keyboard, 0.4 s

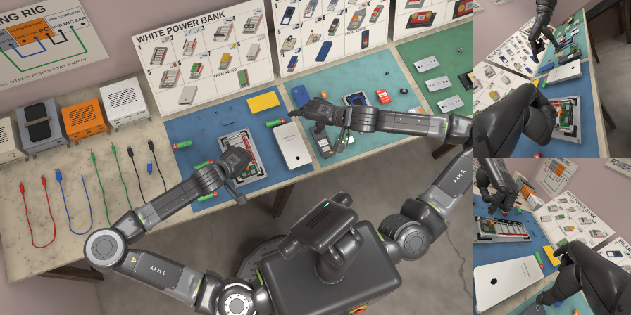R 201 1179 530, -22 97 13, -84 -26 48, 60, tips 15 -4 125, 15 98 126, 6 44 74, -10 40 66, -21 39 60. L 7 1213 392, 10 99 11, -64 14 -76, 0, tips 21 -44 80, 18 -46 124, 6 -43 74, -10 -40 66, -22 -38 59. Base. Camera 1279, -1 94 33, 100 1 0

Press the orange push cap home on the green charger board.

R> x1 L> a1 s1 k1 j1
